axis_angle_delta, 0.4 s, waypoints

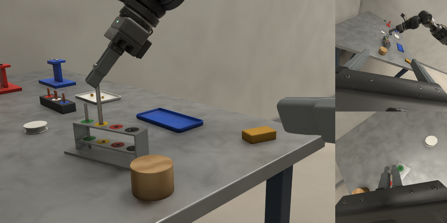R 788 -105 147, 63 16 -76, 24 -97 0, 7. L 543 301 221, 48 -86 -20, -81 -52 27, 110. Camera 674 528 271, -2 -96 -29, -100 4 -4

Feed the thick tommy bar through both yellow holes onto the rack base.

right position: -0.1 0.0 -1.1; gripper: 0.0
left position: 0.0 0.0 0.0
